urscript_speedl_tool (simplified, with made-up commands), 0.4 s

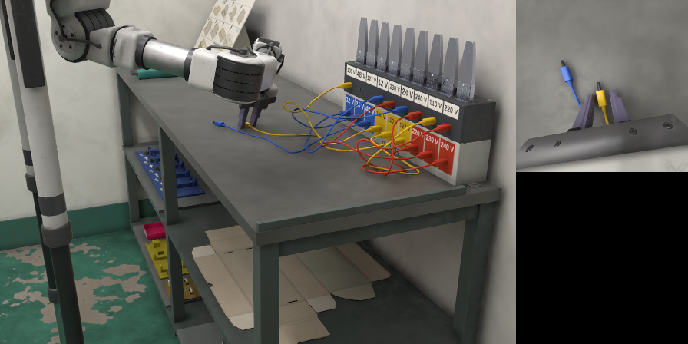R -34 474 1600, -24 91 35, 82 0 57, 28. Base. Camera 489, 0 36 93, 100 1 0

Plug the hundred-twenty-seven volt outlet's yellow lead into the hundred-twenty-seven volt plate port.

speedl(in_tool([0.001, -0.001, 0.005, 0.00, 0.01, 0.01]), a=5)
rq_move(254)
set_base([0.000, 0.000, 0.000])
